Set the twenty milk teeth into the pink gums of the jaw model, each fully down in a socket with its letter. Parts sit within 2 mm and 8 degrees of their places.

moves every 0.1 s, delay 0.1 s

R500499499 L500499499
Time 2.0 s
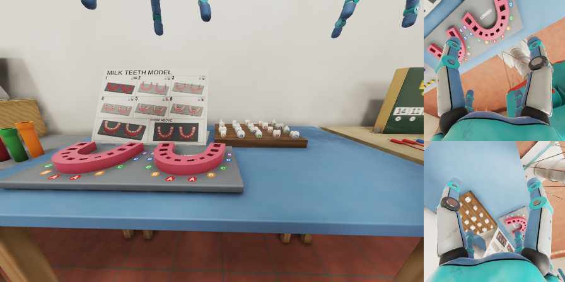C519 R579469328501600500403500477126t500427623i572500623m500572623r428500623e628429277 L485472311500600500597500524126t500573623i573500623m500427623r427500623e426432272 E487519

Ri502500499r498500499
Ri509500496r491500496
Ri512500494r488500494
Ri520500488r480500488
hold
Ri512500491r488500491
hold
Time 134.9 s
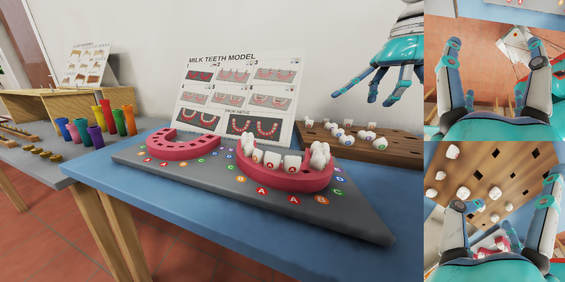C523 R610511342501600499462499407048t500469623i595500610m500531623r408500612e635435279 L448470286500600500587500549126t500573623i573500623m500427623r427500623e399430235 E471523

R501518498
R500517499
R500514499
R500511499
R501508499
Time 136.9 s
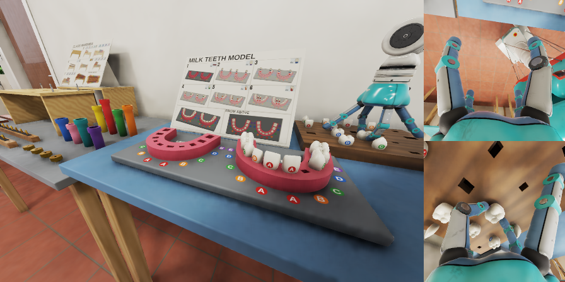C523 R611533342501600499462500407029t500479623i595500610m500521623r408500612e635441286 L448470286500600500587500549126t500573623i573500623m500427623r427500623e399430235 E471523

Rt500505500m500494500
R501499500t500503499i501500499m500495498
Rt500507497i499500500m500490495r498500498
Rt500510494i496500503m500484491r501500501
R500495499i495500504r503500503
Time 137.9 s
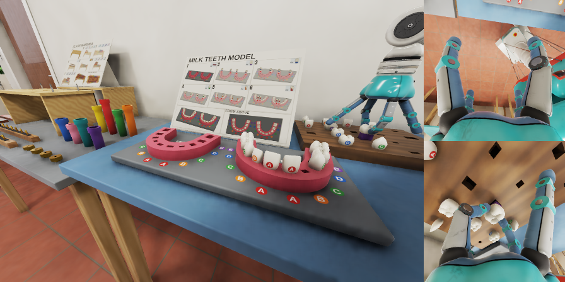C523 R610527342501600500462500407023t500481623i586500617m500518623r413500616e635439284 L448470286500600500587500549126t500573623i573500623m500427623r427500623e399430235 E471523

R479479496500486500500i495500503
R470481495500483500500
R459485494500482500500
R450488494500482500500
R447492494500482500500
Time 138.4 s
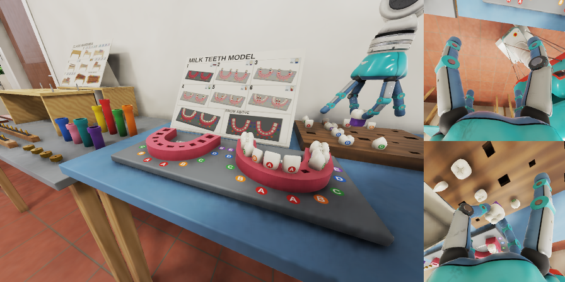C523 R596517340501600500489500401023t500481623i581500620m500518623r417500619e635439284 L448470286500600500587500549126t500573623i573500623m500427623r427500623e399430235 E471523

R446495495500482500500i498500501
R446497496500483500500
R447498497500483501500
R447499497499482501500
R446499498500482500500e467532545
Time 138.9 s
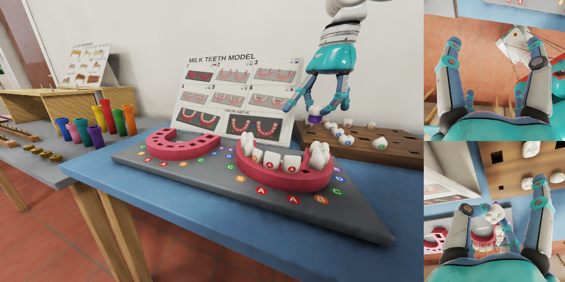C523 R566515337501600500523500403023t500481623i579500621m500518623r417500619e630455304 L448470286500600500587500549126t500573623i573500623m500427623r427500623e399430235 E471523

R446498498500483500500
R447498497500483500500
R447499498500482500500
R447499498500482501500
R446499497500482501500
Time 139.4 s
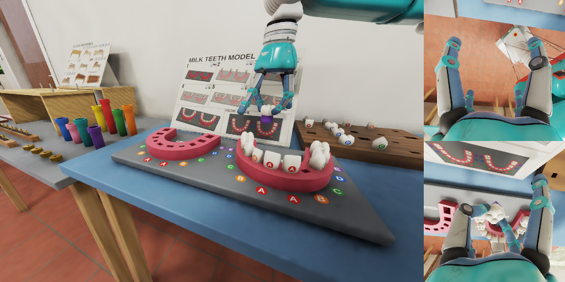C523 R536515336501600500554499416023t500481623i579500621m500518623r417500619e607470326 L448470286500600500587500549126t500573623i573500623m500427623r427500623e399430235 E471523

R448498497500482500500
R454499498501483500500
R461500497501483501500
R473500497500486501500
R484500498500490500500
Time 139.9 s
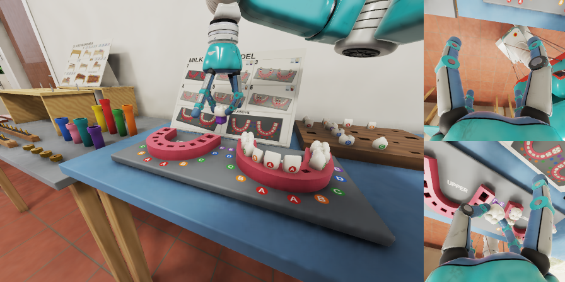C523 R510516335501600500579499439023t500481623i579500621m500518623r417500619e580475335 L448470286500600500587500549126t500573623i573500623m500427623r427500623e399430235 E471523

R493500499
hold
hold
hold
hold
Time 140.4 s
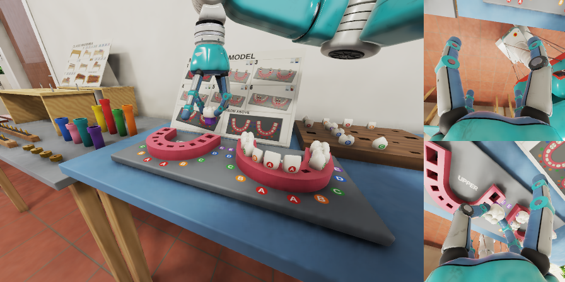C523 R505516335501600500584499446023t500481623i579500621m500518623r417500619e575476335 L448470286500600500587500549126t500573623i573500623m500427623r427500623e399430235 E471523

R500506502500499501500
R500513503500499502500
R500515502
R501514500
R500512499i499500500m500485493
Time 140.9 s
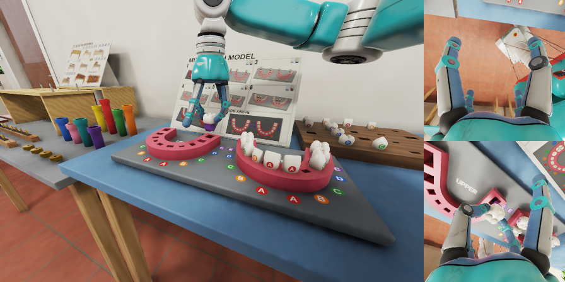C523 R505521336500600500585500447023t500481623i579500621m500518623r417500619e576479335 L448470286500600500587500549126t500573623i573500623m500427623r427500623e399430235 E471523

R501511499
R501510499
R500509499t500512494i497500501
R500507500
R500504500
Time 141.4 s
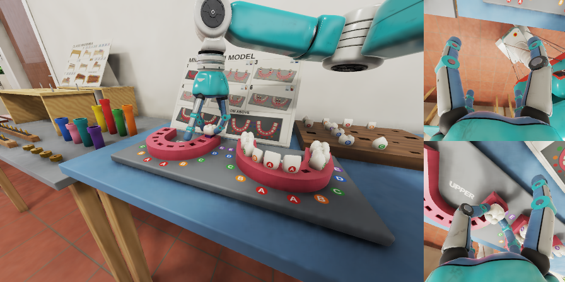C523 R505528336499600500585500447023t500481623i577500621m500518623r417500619e577482335 L448470286500600500587500549126t500573623i573500623m500427623r427500623e399430235 E471523

R500501499
hold
hold
Rt500506498m500492497r499500500
R501498500t500501500m500499500
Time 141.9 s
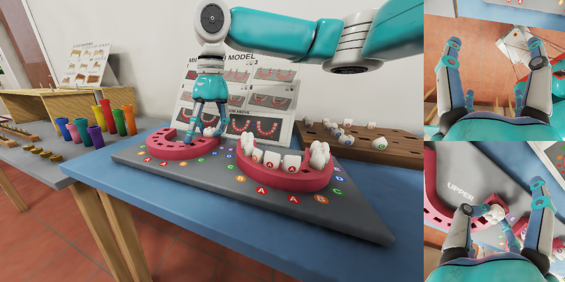C523 R505529336499600500585500447023t500482623i575500622m500518623r417500619e577483334 L448470286500600500587500549126t500573623i573500623m500427623r427500623e399430235 E471523

Rt500498500m500501500
Rt500497500m500503500
R501496499t500496499m500504499r501500501
R500493499t500493500i506500497m500508500r497500498
R500486499t500491500i513500493m500510500r492500494
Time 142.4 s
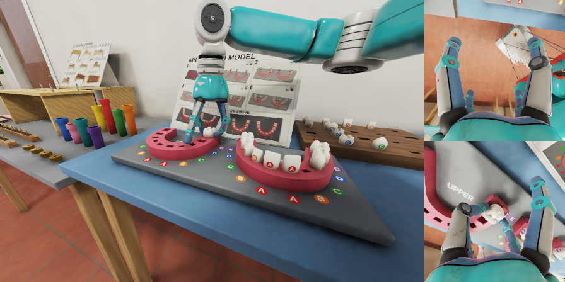C523 R505529336500600500585500447029t500478623i575500622m500521623r416500618e577483334 L448470286500600500587500549126t500573623i573500623m500427623r427500623e399430235 E471523

R501482499500501500500i514500492r494500496
R506482499500505500500i513500491r490500492
R512485499500509500500t500498500i509500493
R521490498500513500500i507500495r493500494
R529496497500515500500
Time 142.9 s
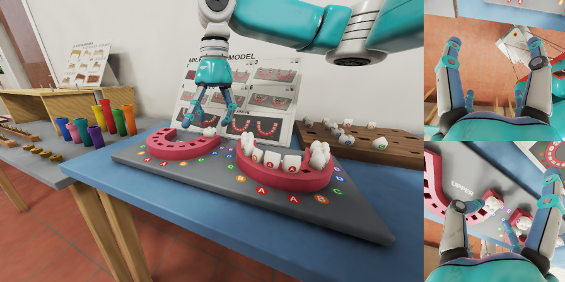C523 R507521336499600500581501441048t500469623i591500612m500531623r408500612e579479335 L448470286500600500587500549126t500573623i573500623m500427623r427500623e399430235 E471523

R539499497500516500500i503500498
R547499497500516499500e547490487
R551499496499516499500
R551499496499516500500
R551499497500516500500
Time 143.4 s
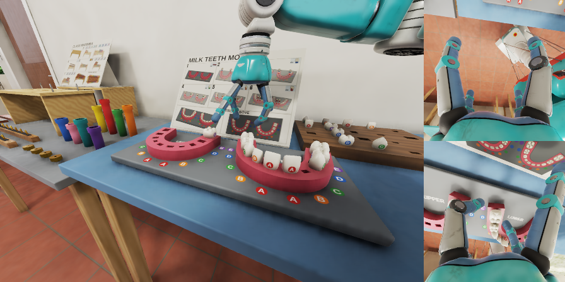C523 R530521335500600500559500420049t500469623i596500609m500531623r404500609e601475329 L448470286501600500587500549126t500573623i573500623m500427623r427500623e399430235 E471523

R551499498500516500500
R551499499500516499500
R551499500500516499500
R550498502500516500500
R550498504500516500500
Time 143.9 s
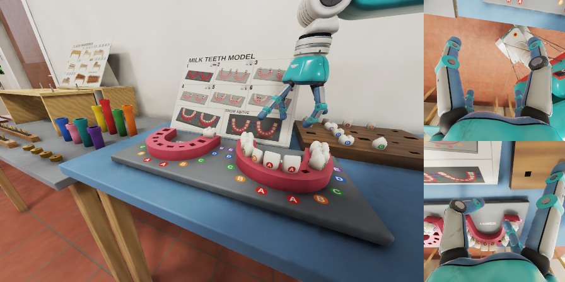C523 R558521334500600500532500405049t500469623i596500609m500531623r404500609e626462311 L448470286501600500587500549126t500573623i573500623m500427623r427500623e399430235 E471523

R550499508500516500500
R549499511500516500500
R548499516500516500500
R546499521500516499500
R540502529500516499500
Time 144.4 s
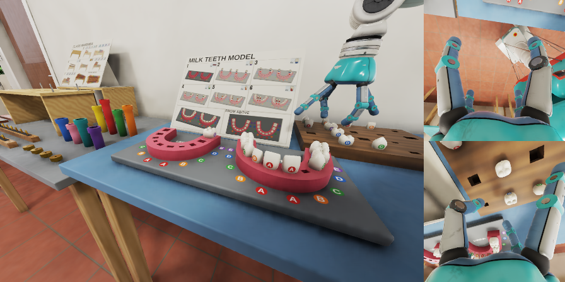C523 R585521340500600500501500400049t500469623i596500609m500531623r404500609e634444291 L448470286500600500587500549126t500573623i573500623m500427623r427500623e399430235 E471523

R534506535500516500500
R524509535500516500500
R514509532500516500500
R507507524500513500500
R503504515500509499500
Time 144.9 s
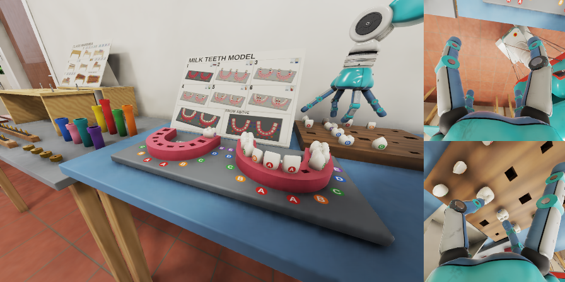C523 R601524358500600499470499405049t500469623i596500609m500531623r404500609e634450296 L448470286500600500587500549126t500573623i573500623m500427623r427500623e399430235 E471523

R501502507500505499500
hold
hold
hold
hold
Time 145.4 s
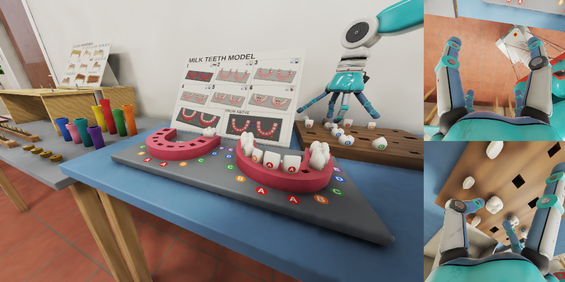C523 R602526362501600499462500408049t500469623i596500609m500531623r404500609e633454300 L448470286500600500587500549126t500573623i573500623m500427623r427500623e399430235 E471523

R501505500t500506500m500494500
R502512500
R501514500
R500511500501500500500t500506500m500494500
R500506499t500505500m500494500
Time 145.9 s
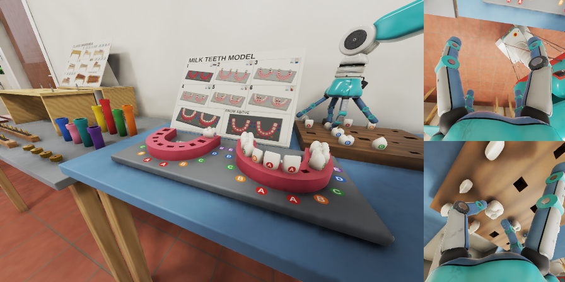C523 R602531362501600499462500407038t500474623i596500609m500526623r404500609e633456301 L448470286500600500587500549126t500573623i573500623m500427623r427500623e399430235 E471523

R501503499t500506500m500494500
Rt500506500m500494500
Rt500506500m500494500
Rt500502499m500497499
R500499499t500505497i499500501m500492496r501500501
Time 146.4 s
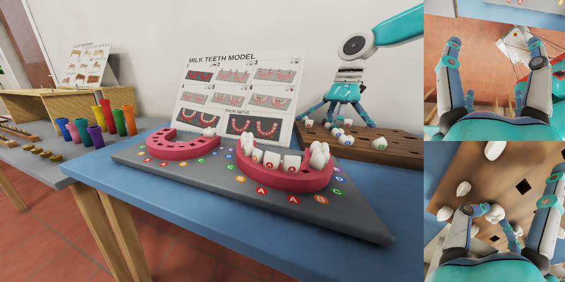C523 R603533362501600500462500407025t500481624i596500609m500520624r404500609e633456301 L448470286500600500587500549126t500573623i573500623m500427623r427500623e399430235 E471523

Rt500509495i496500503m500486493r504500504
R500498499t500511495i493500505m500484492r505500504
R500495499r505500504
R500490499t500511495i495500504r505500504
R500485499i494500504r505500504
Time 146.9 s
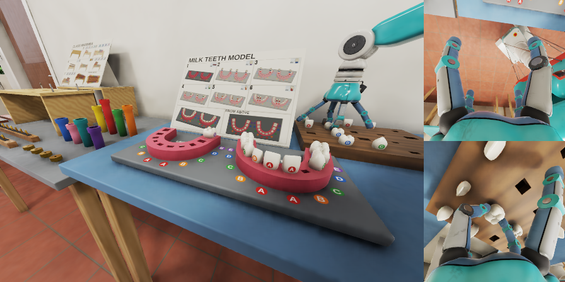C523 R602532362501600500462500407023t500482623i590500613m500519623r409500613e633456301 L448470286500600500587500549126t500573623i573500623m500427623r427500623e399430235 E471523

R500482499r506500504
R499479494500504500500i494500504r506500504
R498478487500508500500i494500503
R496479478500510500500i494500503r504500503
R493481470500512500500i494500503r504500502
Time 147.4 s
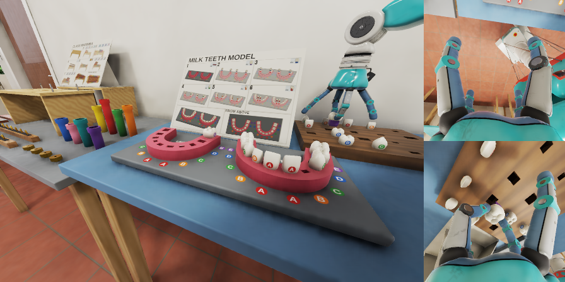C523 R602523359501600500456501410023t500482623i583500618m500519623r416500618e633451297 L448470286500600500587500549126t500573623i573500623m500427623r427500623e399430235 E471523

R487485461499512500500e502476476
R481488455499512500500i496500502r500500499e502477474
R473491456500513501500r502500501e500482479
R465495460500513501500r503500502
R458498469499513500500r505500502
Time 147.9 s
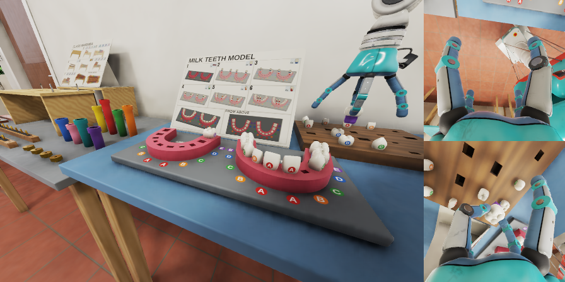C523 R593516339501600500437501423023t500482623i576500621m500519623r419500619e634438285 L448470286500600500587500549126t500573623i573500623m500427623r427500623e399431235 E471523

R453499478499513500500r503500501
R450499488500513501500
R448498495500513501500r501500500
R447498501499513501500
R447499506499513500500
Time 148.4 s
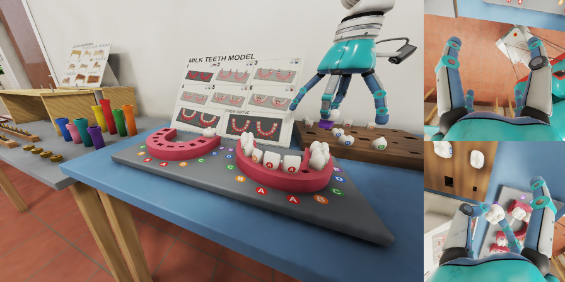C523 R567515328501600500420501440023t500482623i576500622m500519623r424500621e632451300 L448470286500600500587500549126t500573623i573500623m500427623r427500623e399430235 E471523

R448499509500513500500e456543551
R448499511500513500500e453528542
R448498512500513501500e450523535
R449499514500513501500e447519529
R450499515500513500500e449513523
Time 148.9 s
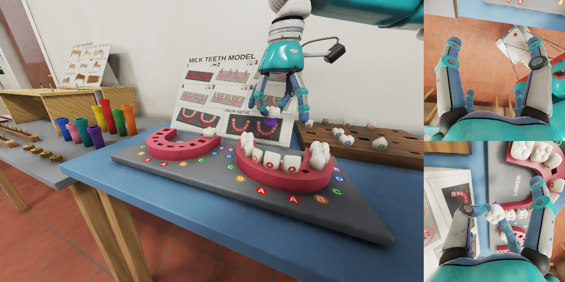C523 R537515333501600500408501462023t500482623i576500622m500519623r425500622e608473326 L448470286500600500587500549126t500573623i573500623m500427623r427500623e399430235 E471523

R450498515500513500500e449501518
R450499515501513500500e450494514
R450499515501513501500e451497510
R449498515500512501500
R449498514500512501500
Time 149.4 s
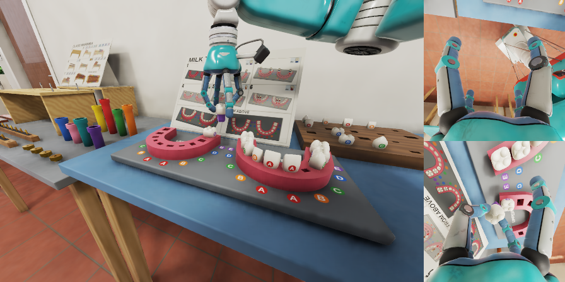C523 R509515342501600500401501486023t500482623i576500622m500519623r425500622e579474335 L448470286500600500587500549126t500573623i573500623m500427623r427500623e399430235 E471523

R449499512501513500500
R450498511501513500500
R455499508501513501500
R462500505501512501500
R474500503501510501500
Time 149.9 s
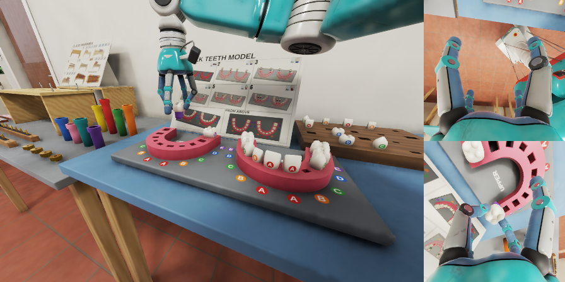C523 R482515349501600500401501511023t500482623i576500622m500519623r425500622e551474333 L448470286500600500587500549126t500573623i573500623m500427623r427500623e399430235 E471523

R484500501500507501500
R493500500
R498499499501501500500
hold
R501498499
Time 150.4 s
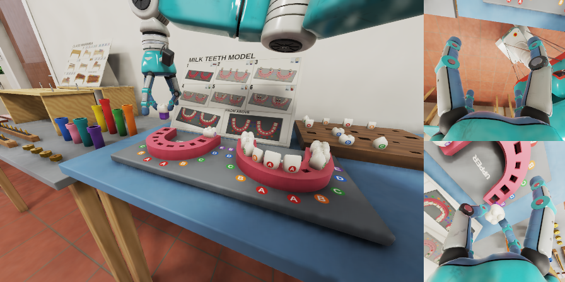C523 R473516350501600501402501522023t500482623i576500622m500519623r425500622e541473330 L448470286500600500587500549126t500573623i573500623m500427623r427500623e399430235 E471523

hold
hold
hold
R500505500
R501512501
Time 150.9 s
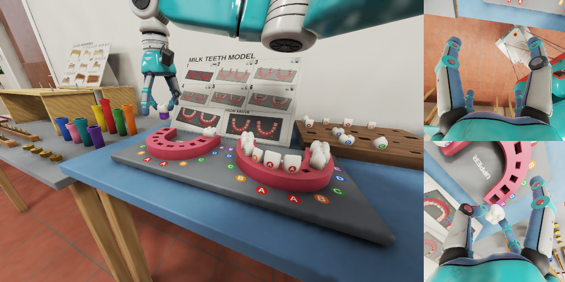C523 R473516350501600501402500522023t500482623i576500622m500519623r425500622e542473330 L448470286500600500587500549126t500573623i573500623m500427623r427500623e399430235 E471523

R501515500500500499500
R501514499
R501512499
R501510500
R500510500
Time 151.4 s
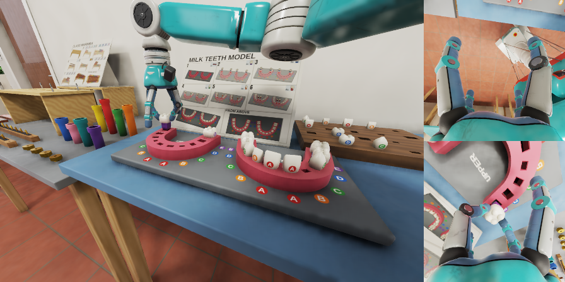C523 R473524350502600501402501522023t500482623i576500622m500519623r425500622e542477330 L448470286500600500587500549126t500573623i573500623m500427623r427500623e399430235 E471523

R500509499
R501507499
R501504500
R500501500
hold
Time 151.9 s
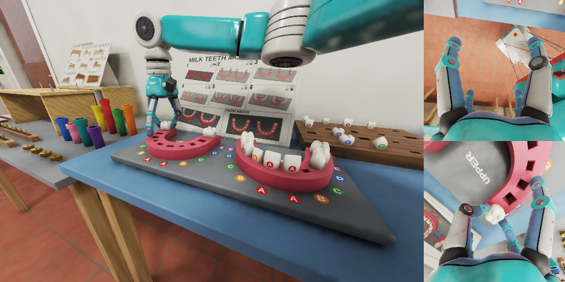C523 R473529350502600501402501522023t500482623i576500622m500519623r425500622e542480330 L448470286500600500587500549126t500573623i573500623m500427623r427500623e399430235 E471523

hold
Rt500505498m500492497
R501498500t500501500m500500501
Rt500498500m500502500
Rt500497500m500503500
R500497499t500496499m500503499
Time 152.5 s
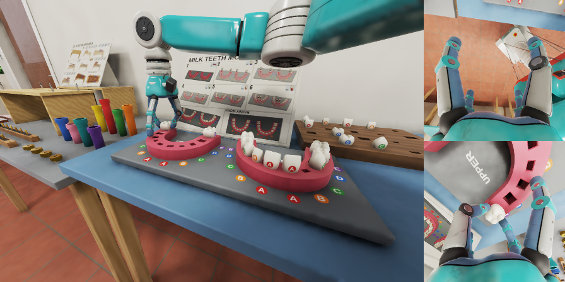C523 R473529350502600501402501522027t500480623i576500622m500521624r425500622e542480330 L448470286500600500587500549126t500573623i573500623m500427623r427500623e399430235 E471523

R500493499t500492500i506500497m500507500r494500497
R500486499i513500493m500507500r489500494
R502481499500499500500i514500492r485500491
R506481498500495500500t500498500i513500491r488500493e506487503
R512484497500490500500i509500493r492500494e513490505
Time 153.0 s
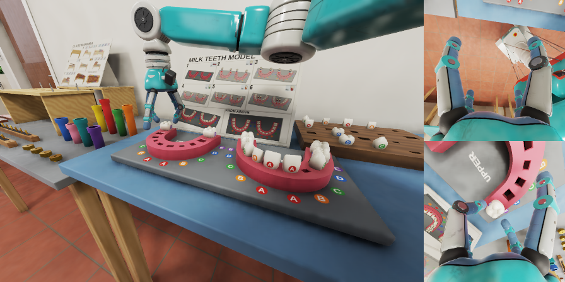C523 R474524350502600501402501521041t500472623i586500616m500527623r416500617e542478330 L448470286500600500587500549126t500573623i573500623m500427623r427500623e399430235 E471523

R522490496500487500500i507500495r494500495
R532496494500485500500r495500496
R542498491500484500500i502500498r497500498
R550498488500484500500r498500499
R553498487499484500500r499500499
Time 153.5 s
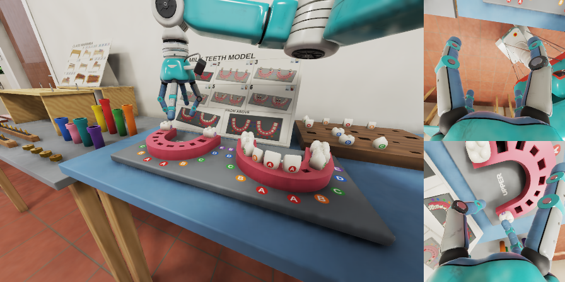C523 R488520348501600502400501496043t500472623i596500609m500529623r405500609e558476334 L448470286501600500587500549126t500573623i573500623m500427623r427500623e399430235 E471523

R553499487499484500500i501500499
R553499486499484500500
R553499486500484500500r497500498
R553499486500484499500r497500497e552492487
R553498486500484499500e553486482
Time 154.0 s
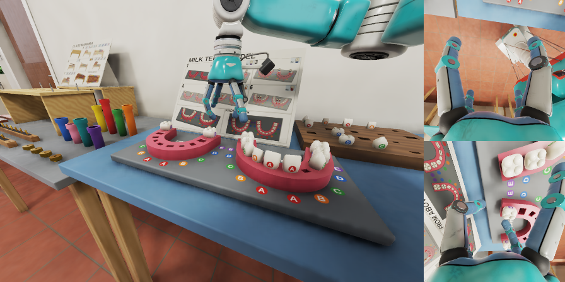C523 R520520340500600501407501463043t500472623i596500608m500529623r405500610e594475332 L448470286501600500587500549126t500573623i573500623m500427623r427500623e399430235 E471523

R553498487499484500500r499500499
R553499488499484500500
R554499490500484499500
R554499491500484499500
R554499492499484500500
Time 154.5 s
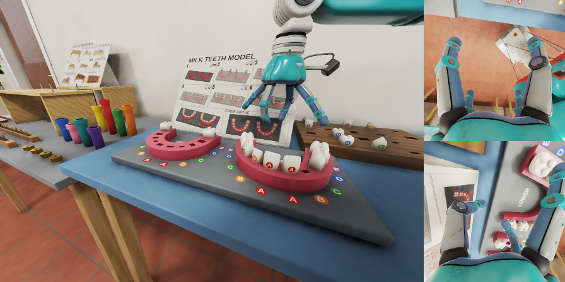C523 R547520334501600501421501439043t500472623i596500608m500529623r404500608e617467319 L448470286500600500587500549126t500573623i573500623m500427623r427500623e399430235 E471523

R554499495500484500500
R554503498500484500500
R553506499500483499500
R548508501500483499500
R541508503500484500500
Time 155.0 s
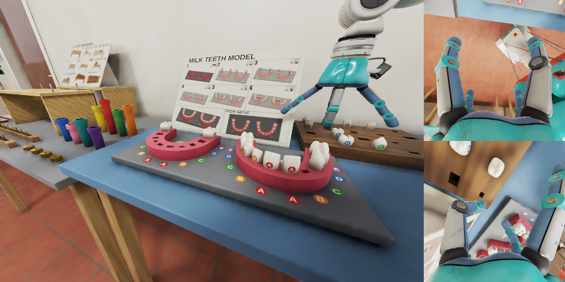C523 R577522332501600500444500417043t500472623i596500608m500529623r404500608e634447294 L448470286500600500587500549126t500573623i573500623m500427623r427500623e399430235 E471523

R529507503500487500500
R518505502500491499500
R508502501500495499500
hold
hold
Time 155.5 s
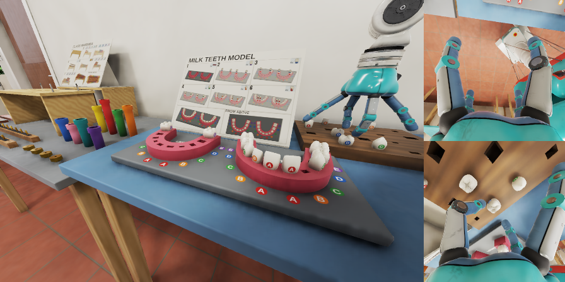C523 R591526333501600500462500407043t500472623i596500608m500529623r404500608e634440286 L448470286500600500587500549126t500573623i573500623m500427623r427500623e399430235 E471523

hold
hold
R499507500t500505500m500494500
R499514500500501501500
R500514500t500505500
R500511499t500505500m500494500
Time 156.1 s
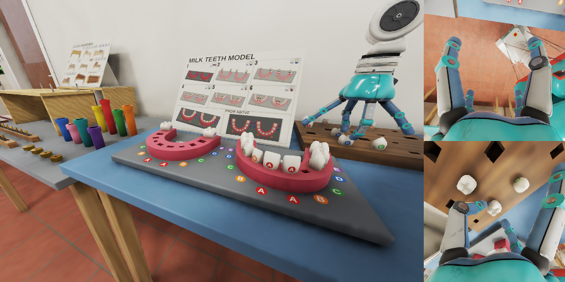C523 R590529334501600499462500408037t500475623i596500608m500525624r404500608e634441288 L448470286500600500587500549126t500573623i573500623m500427623r427500623e399430235 E471523

R500507499t500505500m500494500
R500503500t500505500m500494500
Rt500505500m500494500
Rt500505500m500494500
R500499499m500494500
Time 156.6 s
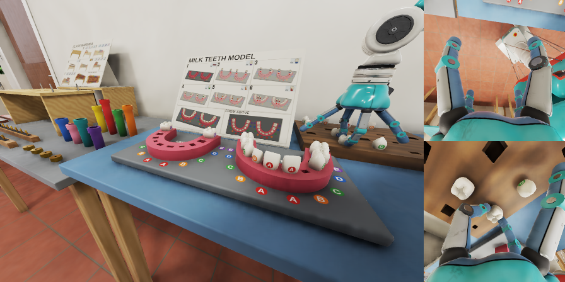C523 R590533334501600500461500408022t500482623i596500608m500518624r404500608e634443290 L448470286500600500587500549126t500573623i573500623m500427623r427500623e399430235 E471523

Rt500504498i499500501m500494497r501500501
Rt500508495i498500502m500488493r504500504
Rt500511493i495500504m500484490r505500504
R501495499t500511494i495500504r505500504
R501490499t500511495i495500504m500485492r505500504
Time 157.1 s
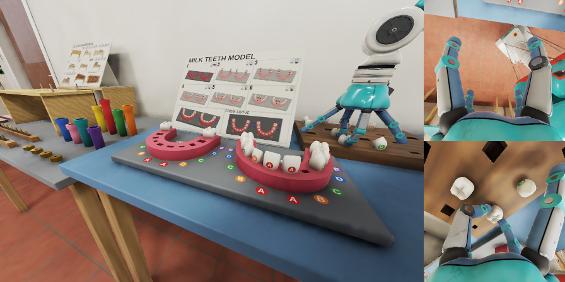C523 R590533333501600500461500408018t500483623i593500611m500515623r408500612e634443290 L448470286500600500587500549126t500573623i573500623m500427623r427500623e399430235 E471523

R500485500i495500504r505500504
R499482500i495500504r506500504
R495479500500504500500i494500504r506500504
R488478500500509500500i494500504r505500503
R478480501500513500500i494500503r506500503
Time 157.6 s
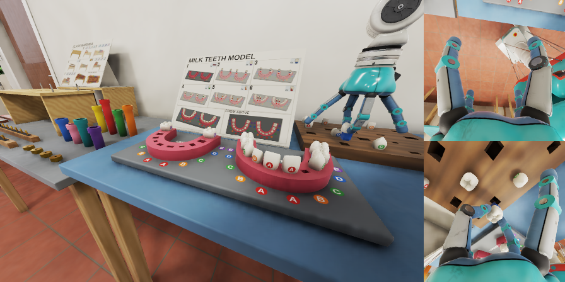C523 R589524334501600500457500410018t500484623i586500616m500515623r415500617e634440287 L448470286500600500587500549126t500573623i573500623m500427623r427500623e399430235 E471523

R469482502500516500500i494500503r505500503
R458485502500516500500i494500503r505500503
R450488503499516500500i495500503r505500502
R446490504499516501500i496500502r503500501e480542549
R446492504500517501500e470537548
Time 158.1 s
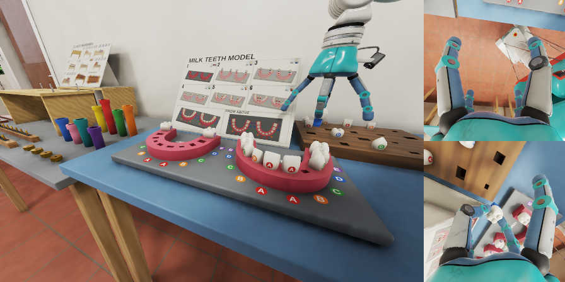C523 R567516335501600499433500426018t500484623i578500621m500515623r423500621e632453301 L448470286500600500587500549126t500573623i573500623m500427623r427500623e399430235 E471523

R446495503500517500500i498500501r502500501e462533546
R446498503500516500500
R446499503500516500500
R446499503500516500500
R446499503500516500500
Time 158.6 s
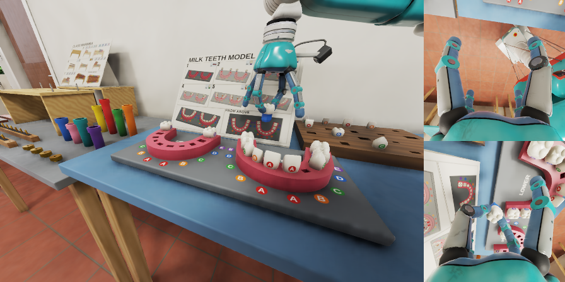C523 R536515337501600500413501450018t500484623i576500622m500515623r425500622e609470325 L448470286500600500587500549126t500573623i573500623m500427623r427500623e399430235 E471523

R446498503500517500500
R446498503501517500500
R446499503501516501500
R446499503500516501500
R447498504500516500500
